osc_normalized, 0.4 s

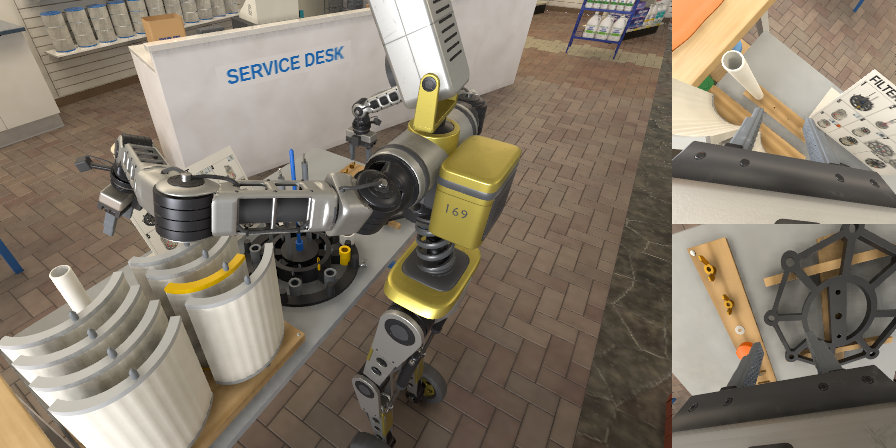R 486 -436 122, 0 0 -100, -100 -1 0, 60. L 572 441 342, 42 26 -87, 45 -89 -5, 56. Base. Camera -227 696 887, 46 -62 -63, -81 -59 0

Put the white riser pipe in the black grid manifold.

[0.000, 0.000, 0.000, 0.000, 0.000, 0.000, -0.09, 0.168, 0.622, -0.114, -0.012, -0.070, 0.136, -0.07, 0.000, 0.000, 0.000]
